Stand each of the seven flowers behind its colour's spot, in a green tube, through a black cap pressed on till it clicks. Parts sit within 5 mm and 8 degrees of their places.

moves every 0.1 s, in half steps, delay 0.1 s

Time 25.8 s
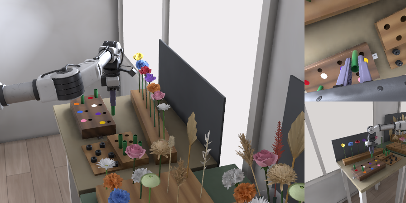C527 R459704647500600500515500401015e434643558

R445502603e486508590
R446504601e481508590
R449506594e478510588
R459510575e479508569
R472514552e483508548
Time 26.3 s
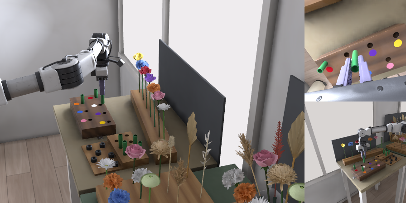C527 R445704672500600500515500401015e430645582

R487510526502500499504
R496504509
hold
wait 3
R500510500
R500520500
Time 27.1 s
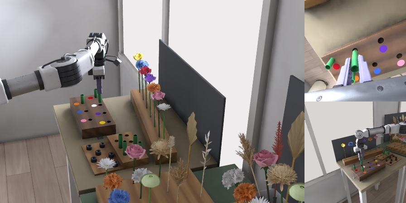C527 R443706677500600501515501401015e427646588

R500528500
R500528500
R498532501
R500538500
R500542500
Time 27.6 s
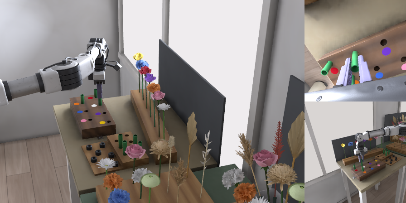C527 R443712677500600501515501401015e428650588

R499542498e501514502
R500526500e500508504
hold
R500508500498500501500
hold
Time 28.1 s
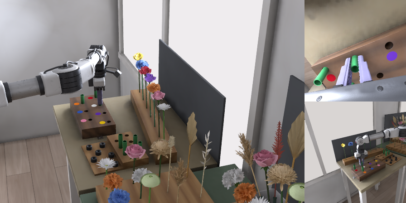C527 R443719677500600501515501401015e428653589

hold
R500508500501500502517
hold
hold
hold
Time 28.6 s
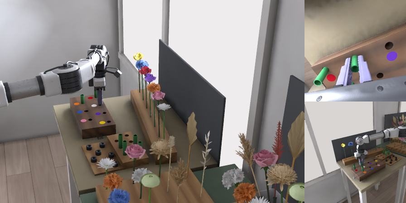C527 R443719677500600501515501401015e428653589

R500502500
hold
hold
hold
R500472500499500498500
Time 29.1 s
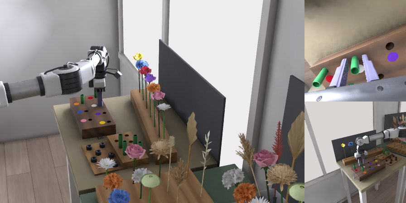C527 R443720677500600501515501401032e428653588

R500442500
R503412496e497452495
R503402489e498446488
R508400477e500446479
R512414464e504456466
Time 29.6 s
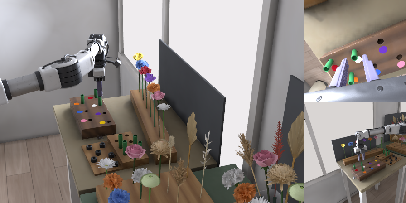C527 R443705676500600501515501401032e427645587

R519442448e510470449
R524472432e516482434
R531500415e520494416
R536514403e520502407
R536522396e517506402
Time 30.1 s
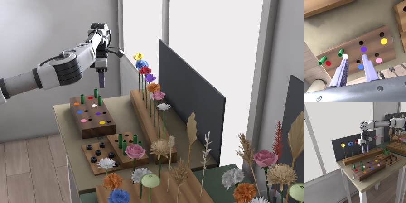C527 R448692662501600501515501401032e431638573

R536522396e510506403
R536522396e505510401
R538522395e500512404
R538520395e495510407
R538520395e490508412
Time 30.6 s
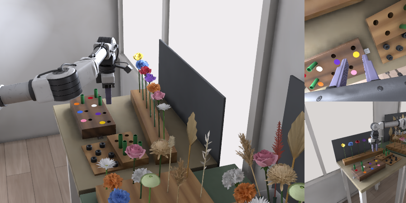C527 R458698635501600501515501401032e433640548

R536522396e486506416
R536522396e482510418
R535524398e481514424
R535524406e480516431
R527528428e485514451
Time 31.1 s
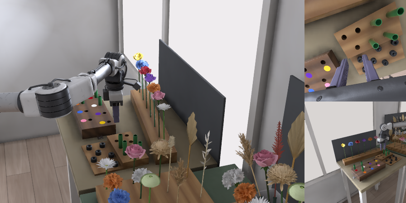C527 R467703608501600501515500401032e429643526

R516528455e489514467
R506518478e495508487
R502506492e499500498
hold
hold
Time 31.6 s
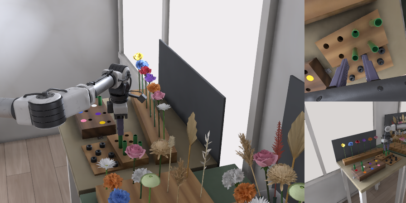C527 R471708597501600500515500401032e427645518

R501524502501500502495
R501546502
R500554500501500502495
R500544500
R500526500
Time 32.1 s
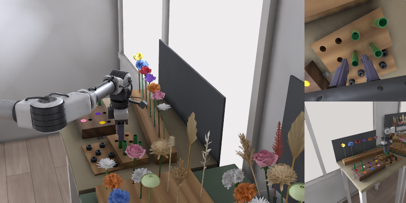C527 R471716597500600501515501401031e428649518

R498510501500500500495
hold
R500500500499500498495
hold
R500500500500500500495
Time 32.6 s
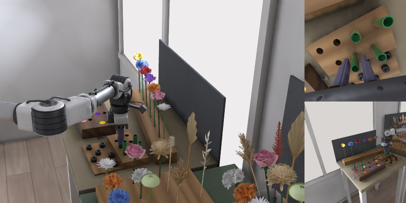C527 R471719597500600501515501401022e428651518

hold
hold
hold
R500500500500500500495
hold
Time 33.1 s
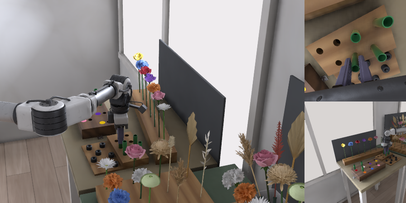C527 R471719597500600501515501401015e428651518

R500500500500500500495
hold
R500500500500500500495
R500496500
R500476500e499480503
R499454503
R492442511
R482446526
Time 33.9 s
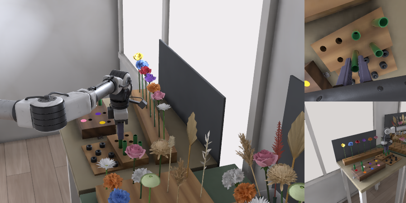C527 R471713597500600500515500401015e427648519

R467460552
R453472576e514478547
R443482591e519480563
R438488596e518488566
R438494596e517494573
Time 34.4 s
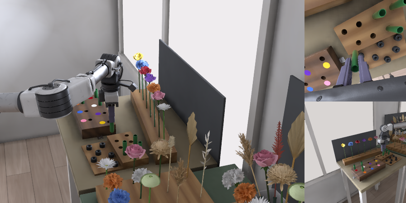C527 R460704614500600500515500401015e430643527

R438496596e515494576
R439498597e512496580
R438498596e510500584
R438500596e505498584
R438502596
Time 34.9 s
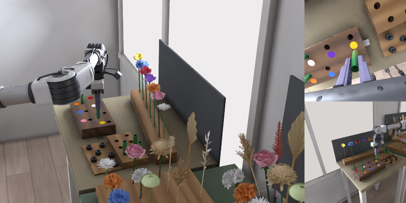C527 R445703639500600500515500401015e433641547

R440504595
R444506588
R454510571e491504571
R470514549
R486508524
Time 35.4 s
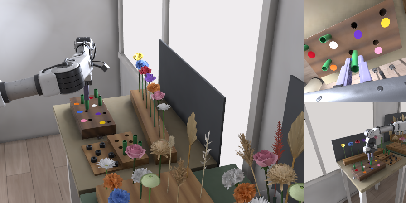C527 R431705660500600500515500401015e432643569

R495504507
hold
hold
R500510500
R500520500499500498500
R500526500
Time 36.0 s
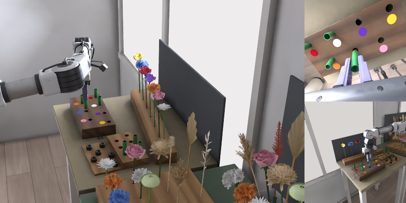C527 R430706662500600501515501401015e432643572

R500528500
R500532500
R500538500
R500542500e502516499
R499542498e501512502
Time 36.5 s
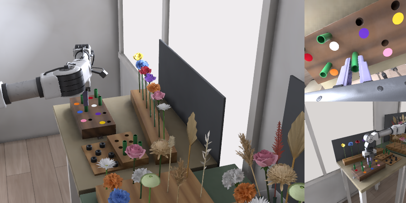C527 R430713662500600500515500401015e432648573

R500526500e501510502
hold
hold
hold
R500508500498500501517
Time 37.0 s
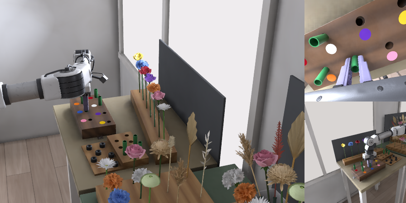C527 R430719662501600501515500401015e433649573

hold
hold
hold
hold
hold
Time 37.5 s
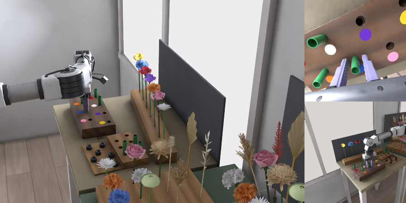C527 R430720663500600500515500401032e432650573

hold
hold
hold
hold
hold
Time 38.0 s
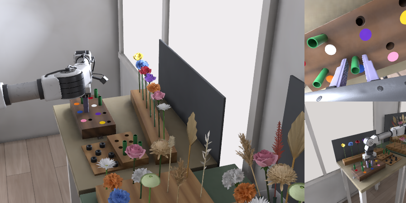C527 R430720662500600500515500401032e432650573

hold
hold
hold
hold
R499474498503500501500
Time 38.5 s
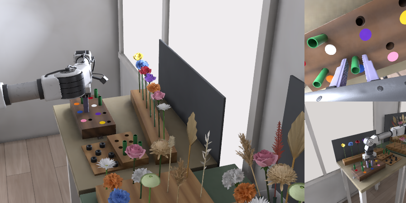C527 R430720662500600500515500401032e432650573

R501442497
R506412494e497458490
R507400492e494448489
R515400482e494446481
R525414470
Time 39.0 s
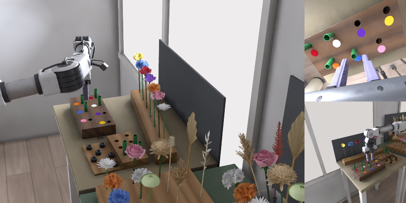C527 R431702661500600501515501401032e432643571

R539444455
R549474443
R559500429e505500435
R566516420e505506426
R572522415e503512427
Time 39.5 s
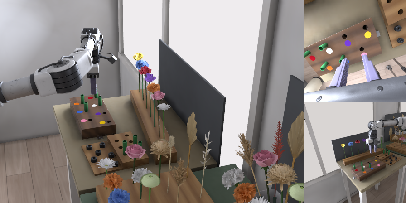C527 R442693647500600501515501401032e432637559

R574522414e501516427
R574522414e497514433
R572522415e496512438
R572522415
R571522413
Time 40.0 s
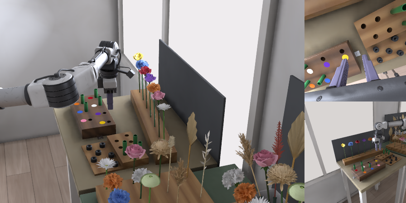C527 R461698625500600501515501401032e432640541

R571522413
R572522415e491514455
R571524418e491510464
R565526423e493512470
R550528441
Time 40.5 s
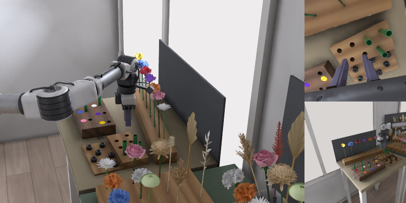C527 R479704603500600501515501401032e430645528

R532526459
R515518482499500498500
hold
R500500500
hold
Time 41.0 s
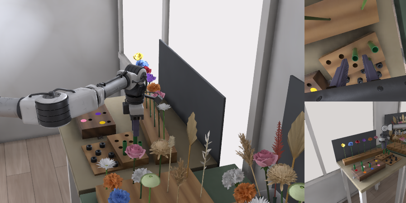C527 R485709596500600501515501401032e430648524

hold
hold
R499524503500500500495
R499546503
R499554503498500501495
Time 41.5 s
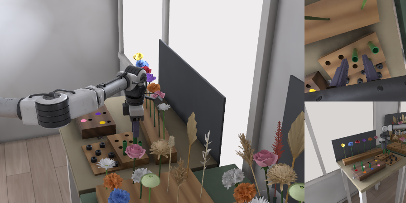C527 R485711596500600501515501401032e430649524

R500544500500500500495e501514502
R500526500500500500495e500506500
R499510498500500500495
R498500501500500500495
R500502500500500500495
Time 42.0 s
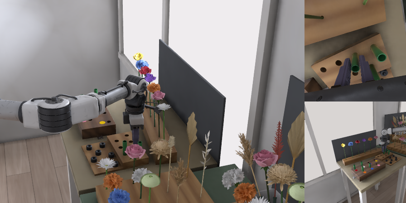C527 R485719596500600500515500401017e430653525

R500500500500500500495
R500500500500500500495
hold
R500500500500500500495
hold
R500500500500500500504
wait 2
R500476500
R499456503
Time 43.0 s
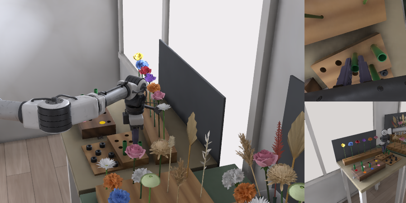C527 R485719596500600500515500401015e430653525

R495446512
R487454526
R472468549e506476527
R459480571
R450486587
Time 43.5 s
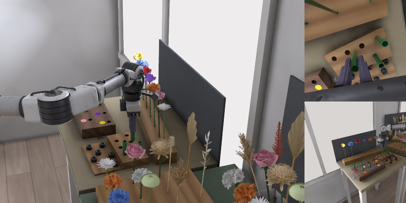C527 R481708603500600500515500401015e430648527

R448488592e513490557
R448490592
R448492592
R446494593
R446494593e506492572
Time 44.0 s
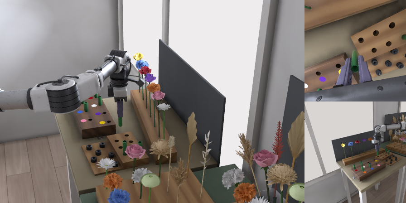C527 R468705627500600500515500401015e433646542

R446496593e502490574
R448496592e499496573
R449498590e497502573
R451502584e495506574
R461508567e493504558
